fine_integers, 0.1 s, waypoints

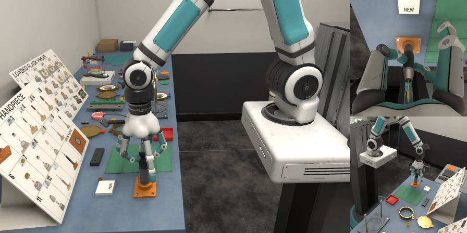R 480 67 108, 1 0 -100, -79 -61 -1, 19, tips 0 -18 132, 89 -29 145, 11 14 133, -10 14 132, -89 -29 145. Base. Camera 392 720 558, -1 -90 -44, -100 1 -1
48032,6705,10822,-28171,13844,-104,1934,0,-1769,13209,8938,-2903,14515,1067,1411,13271,-1039,1424,13214,-8941,-2929,14484,0,0,0

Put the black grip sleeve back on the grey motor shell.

48036,6694,10625,-25911,17756,-109,524,0,-570,12326,8928,-2904,14522,361,325,12377,-424,429,12418,-8929,-2931,14493,33,-24,-3
